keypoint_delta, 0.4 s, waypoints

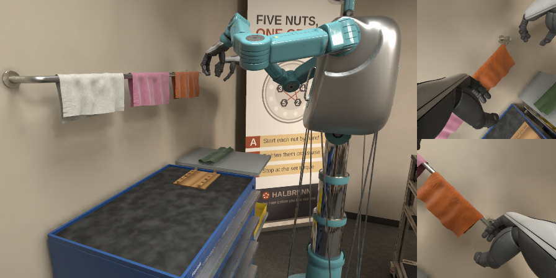R 66 32 1460, -46 87 19, -80 -50 32, 36, tips 15 22 124, 21 72 125, 4 74 125. L 21 14 1220, -9 99 6, 84 11 -53, 36, tips 15 -21 124, 21 -72 125, 4 -72 125. Base. Camera 1439, 0 24 97, 100 1 0

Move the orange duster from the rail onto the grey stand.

R453457483482493505492492499t500500500i500500500m500499500 L406451530499501501489497501t500500500i500499500m500500500 B500500500
